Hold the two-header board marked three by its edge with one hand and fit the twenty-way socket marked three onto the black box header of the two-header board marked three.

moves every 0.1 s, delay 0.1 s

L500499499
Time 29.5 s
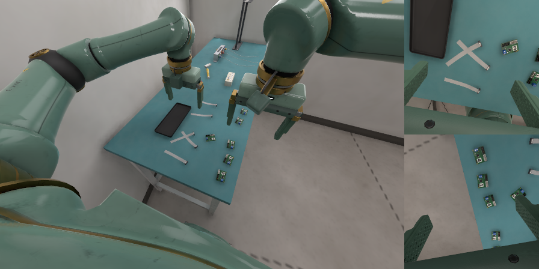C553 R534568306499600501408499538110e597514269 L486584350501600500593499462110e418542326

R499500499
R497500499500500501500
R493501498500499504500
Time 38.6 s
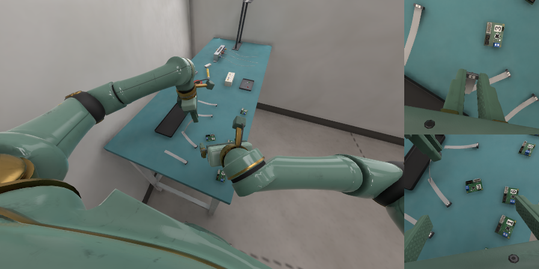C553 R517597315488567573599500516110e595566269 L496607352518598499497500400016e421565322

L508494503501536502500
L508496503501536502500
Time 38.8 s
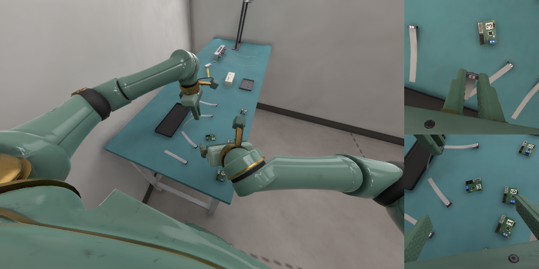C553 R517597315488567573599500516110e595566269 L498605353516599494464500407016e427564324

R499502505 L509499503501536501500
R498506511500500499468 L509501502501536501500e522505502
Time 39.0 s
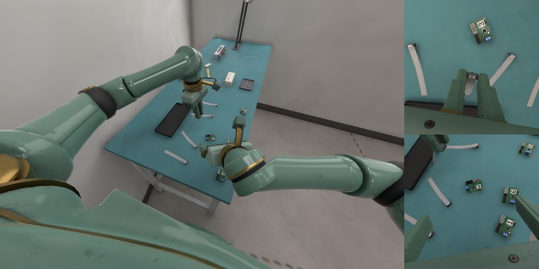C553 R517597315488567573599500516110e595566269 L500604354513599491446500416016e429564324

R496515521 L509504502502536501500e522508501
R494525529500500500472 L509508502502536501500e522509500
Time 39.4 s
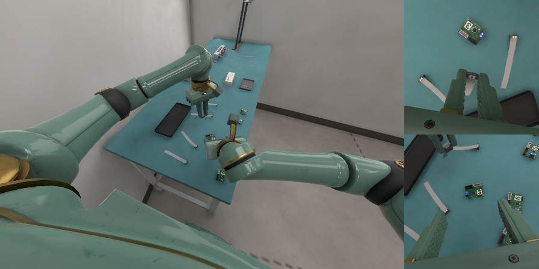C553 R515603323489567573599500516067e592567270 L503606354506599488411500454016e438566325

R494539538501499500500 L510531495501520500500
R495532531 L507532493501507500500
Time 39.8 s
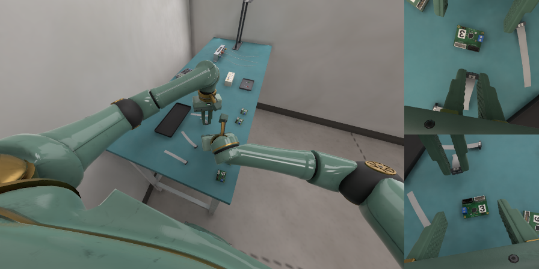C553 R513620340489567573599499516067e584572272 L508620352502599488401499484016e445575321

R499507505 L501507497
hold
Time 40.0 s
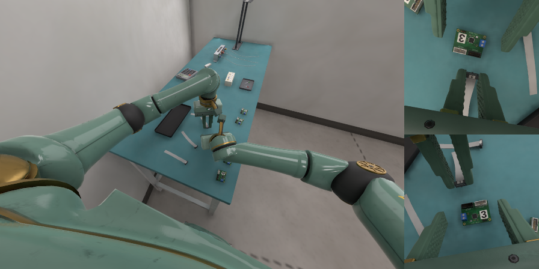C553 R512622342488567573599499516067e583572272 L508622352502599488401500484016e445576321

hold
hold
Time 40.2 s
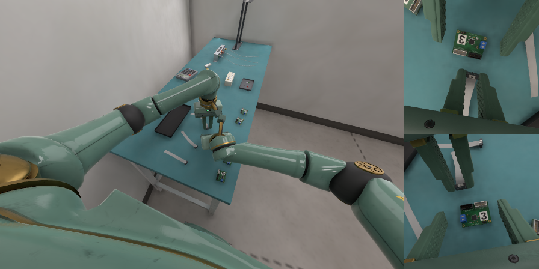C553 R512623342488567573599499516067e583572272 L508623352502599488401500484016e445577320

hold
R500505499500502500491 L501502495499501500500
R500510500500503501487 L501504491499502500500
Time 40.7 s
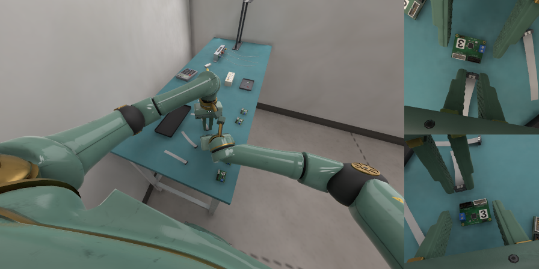C553 R513625342490567574599500514054e582574271 L508624350501599487401500485016e445577320

R500509499 L501506492
R500508499 L501506495
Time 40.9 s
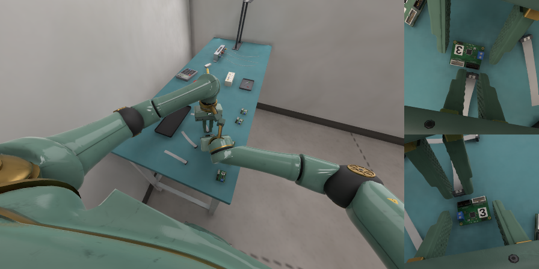C553 R513628342490567574599500513054e581575271 L509625348502599487401500486016e444578319

hold
hold
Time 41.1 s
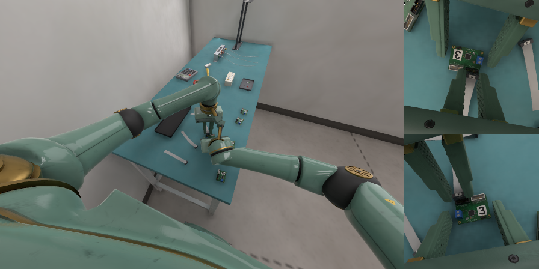C553 R513630342490567574599500513054e581576271 L509626347502599486401500487016e444579319

R500500500
hold
R500500500500500500494
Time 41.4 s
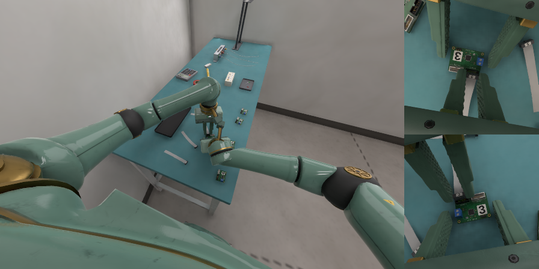C553 R513630342490567574599500513054e581576271 L509627347502599486401500487016e444579319

L500500500
R500500500500500500494
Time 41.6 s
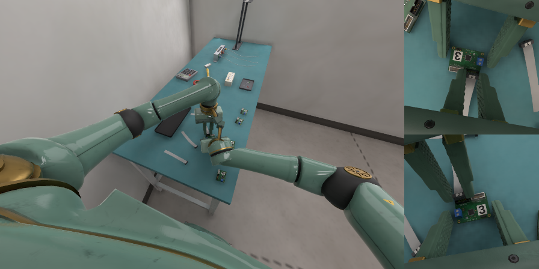C553 R513630342491567574599500512048e580576271 L509627347502599486401500487016e444579319

hold
R500500500500500500494
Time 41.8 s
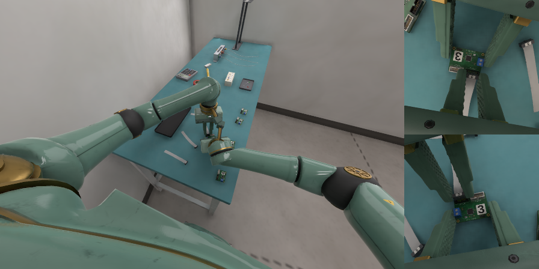C553 R513630342491567574599500512045e580576271 L509627347502599486401500487016e445579319

hold
R499500500500500500494
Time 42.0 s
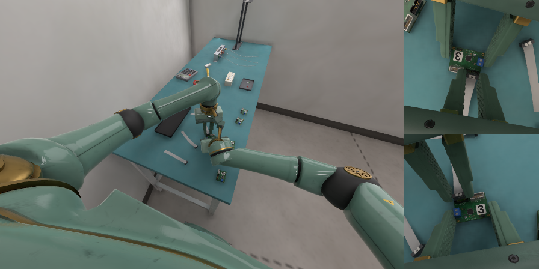C553 R513630342491567574599500512044e580576271 L509627347502599486401500487016e444579319

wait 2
R500500500
hold
L499500500500500501500
L499501500
L499502500500500501500
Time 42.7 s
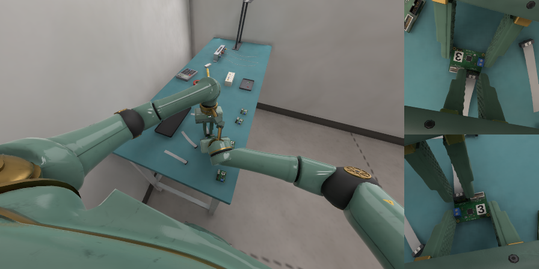C553 R513630342491567574599500512044e580576271 L509627347502599486401500487016e445579319

L500502499
L500501499
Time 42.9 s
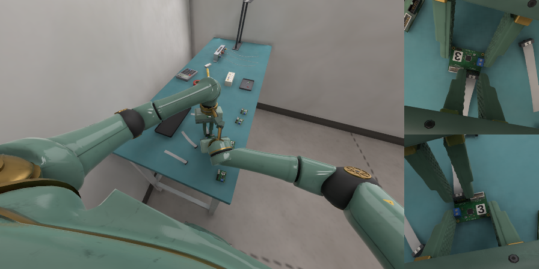C553 R513630342491567574599500513044e580576271 L509627347501599486401499487016e445579319

L500501500
L500501500
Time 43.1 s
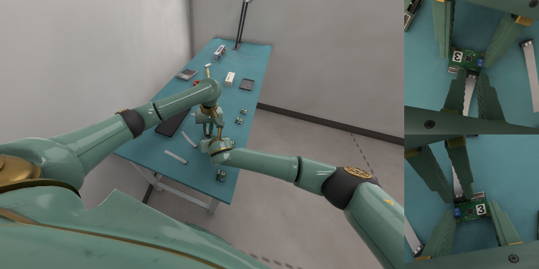C553 R513630342491567574599500513044e580576271 L509628347501599486401499487016e445580319

hold
hold
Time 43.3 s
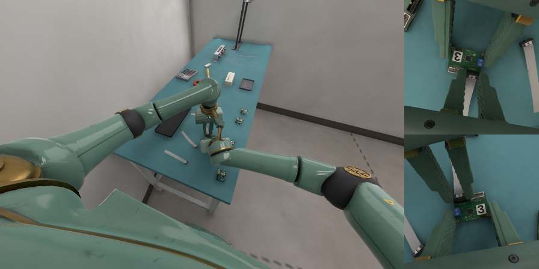C553 R513630342491567574599500513044e580576271 L509628347501599486401499487016e445580319

L500502499
L500503499
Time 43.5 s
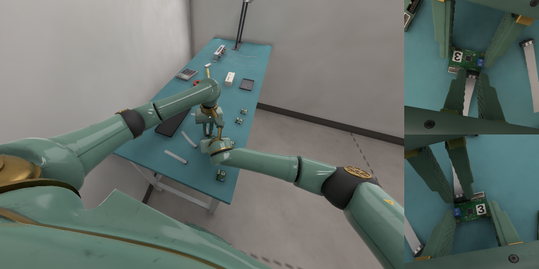C553 R513630342491567574599500513044e580576271 L509628347501599486401499487016e445580319

L500504499
L500505499
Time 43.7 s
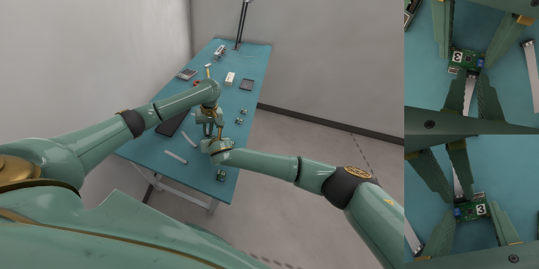C553 R513630342491567574599500513044e580576271 L509628347501599486401499487016e445580319

L500506499
L500507499
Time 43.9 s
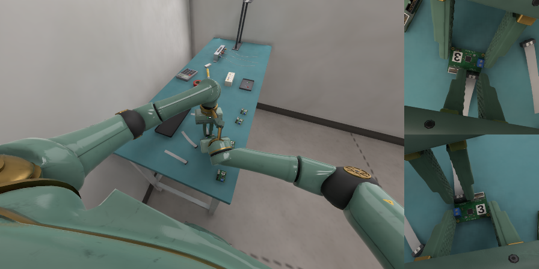C553 R513630343491567574599500513044e580576271 L509628347501599486401499487016e445580319

L500508499
L500509499
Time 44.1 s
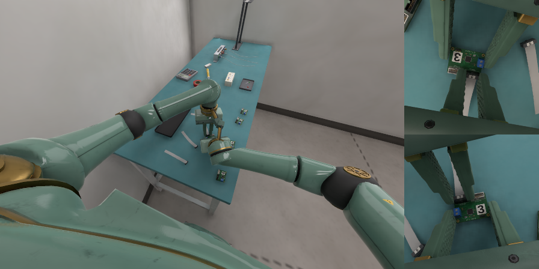C553 R513630343491567574599499513044e580576271 L509629347501599486401499487016e445580319

L500510499
L500508499
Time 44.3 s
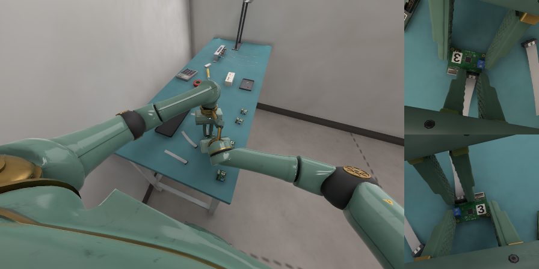C553 R513630343491567574599499513044e580576271 L509630347501599486401499487016e446581318

hold
L500508499
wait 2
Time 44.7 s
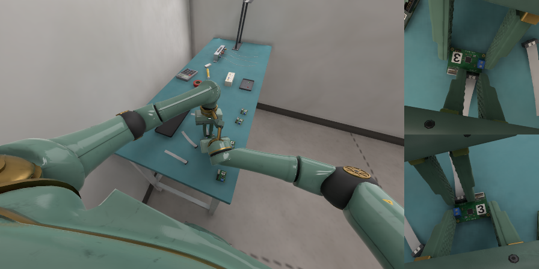C553 R513630343491567574599499512044e580576271 L509630347501599486401499487016e446581318

L500506499
L500505499
L500503499
L500501499
L500499499
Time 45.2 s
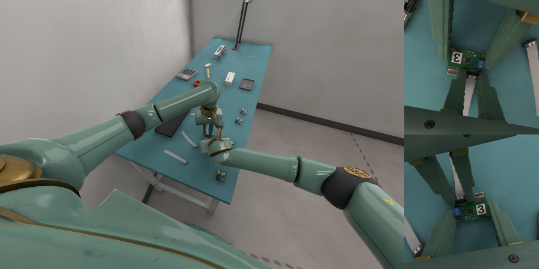C553 R513630342491567574599499513044e580576271 L509630347501599486401499487016e445581318

L500498499
hold
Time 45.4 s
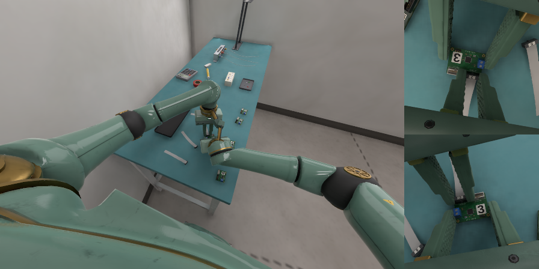C553 R513630342491567574599500513044e580576271 L508630347501599486401499487016e445580318

hold
L500498499499500500510
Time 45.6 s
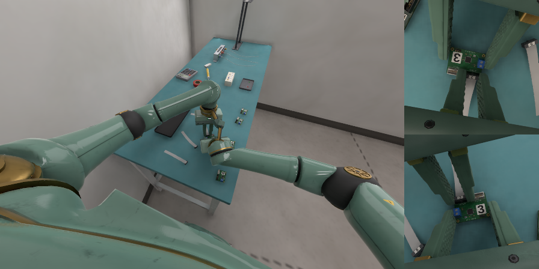C553 R513630342490567574599500513044e580576270 L508630347501599486401499487016e445580318

L500498500499500500509
hold
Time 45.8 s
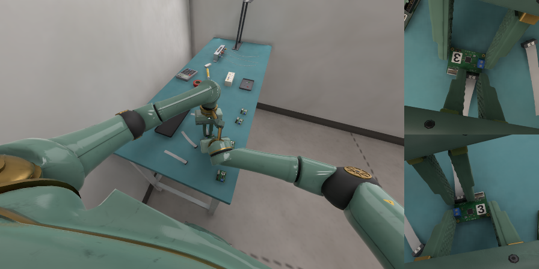C553 R513630342491567574599500512044e580576270 L509629347501599486401499487025e445580318

L500500499
R500500500500500500510 L500498499
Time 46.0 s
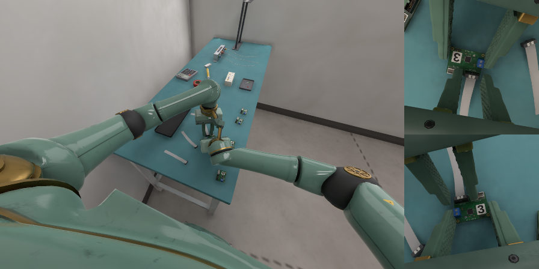C553 R513630342491567574599500512044e580576271 L508629347501599486401499487025e445580318

L500494500
L500486503500500500503
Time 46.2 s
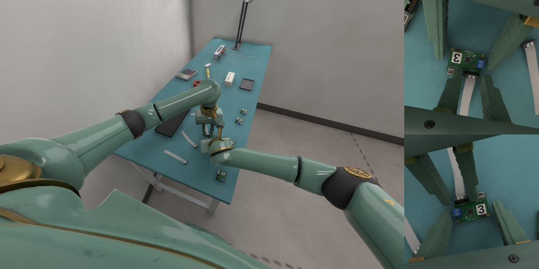C553 R513630342491567574599500512054e580576271 L509629347501599486401499487025e445580318

L499478505
R500497499 L498471510500500500513e502485508
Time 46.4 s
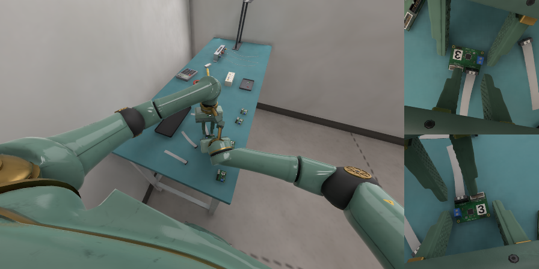C553 R513630342491567574599500512054e580576271 L509625348501599486401499487028e445579319

R500491497 L497467516
R501483492500500500505 L498466519500500500508
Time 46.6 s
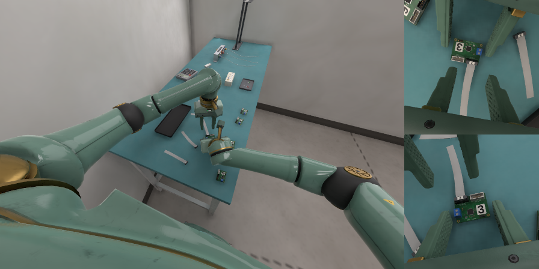C553 R513629342491567574599500512054e581576271 L508619350501599486401499487039e445576321

R502475485 L497468518
R503470478500500500509 L498475514500500501503
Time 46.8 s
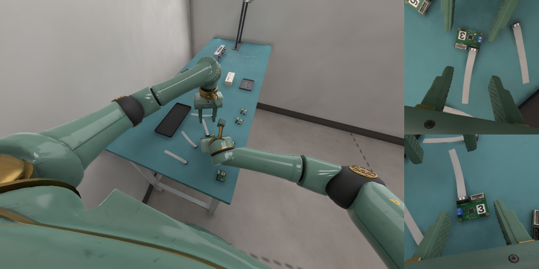C553 R513624339491567574599500512059e583575270 L507610355501599486401499487047e446569324

R503468474 L498483510
R503472476500500500503 L499491505
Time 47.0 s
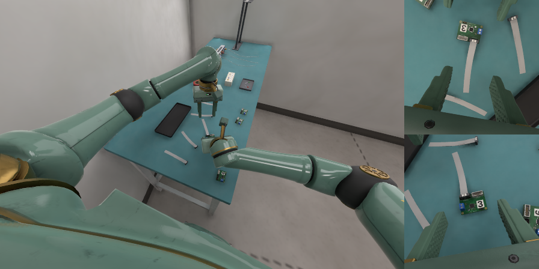C553 R514619335491567574599500513067e585574270 L507607357500599486401498487050e447567325

R502480482
R501489490
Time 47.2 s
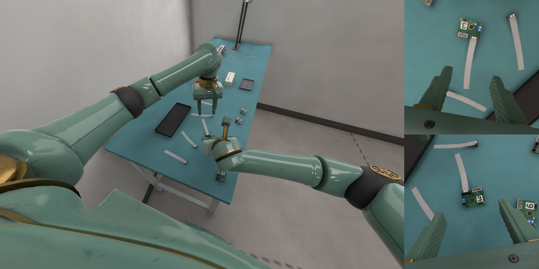C553 R514613330490567574599500513070e588573269 L507606358500599486401498487050e448565326

hold
hold
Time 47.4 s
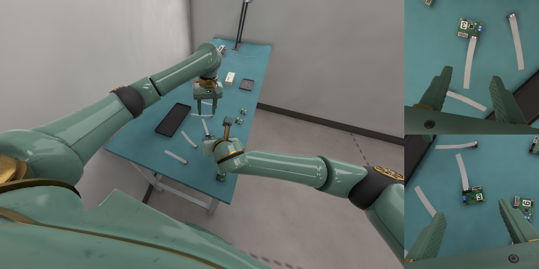C553 R515611329490567574599500513070e589572269 L507606358500599486401498487050e448565326

hold
hold
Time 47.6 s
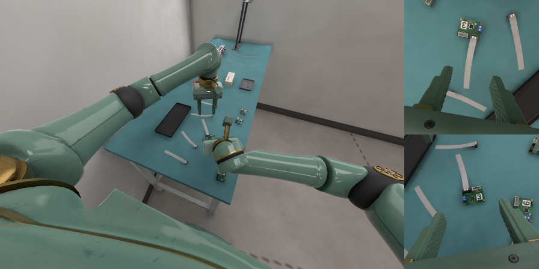C553 R515611329491567574599500513070e589572269 L507606358500599486401498487050e448565326

hold
hold
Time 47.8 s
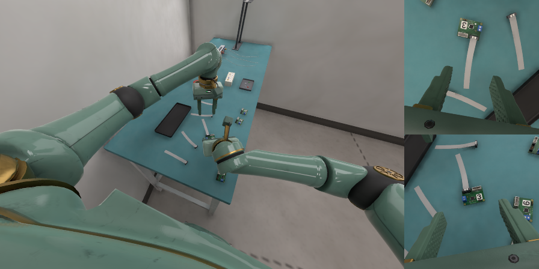C553 R515611329491567574599500512070e589572269 L507606358500599486401498487050e448565326

hold
hold
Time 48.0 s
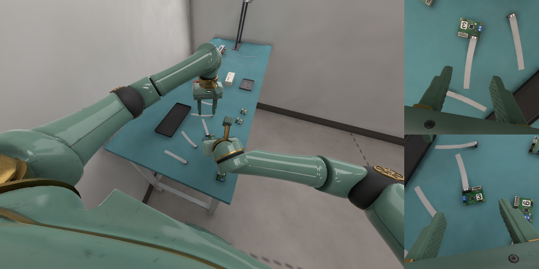C553 R515611329491567574599500512070e589572269 L507606358500599486401498487050e448565326

hold
